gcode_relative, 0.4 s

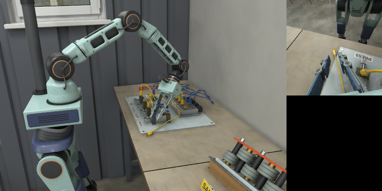R 448 12 935, -55 -37 -75, -56 83 0, 28. Base. Camera 152 -1129 1454, 19 92 -33, 98 -21 -3

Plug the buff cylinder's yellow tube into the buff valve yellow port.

G91 G1 X-29.9 Y-21.6 Z-38.5
